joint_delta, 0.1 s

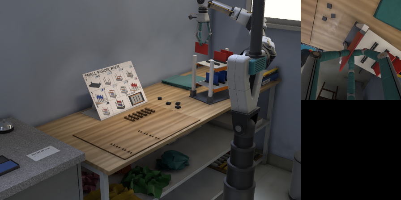R joints 120 60 -97 82 101 -110 123, 568 -495 393, 0 -2 -100, -19 -98 2, 1, tips 0 -9 198, 5 4 198, -3 3 199. Torso joints 369. Base. Camera -733 1627 945, 59 -72 -36, -78 -63 0

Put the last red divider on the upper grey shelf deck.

R511531485455466490426501t500511496i489493495m513491494 B500500500
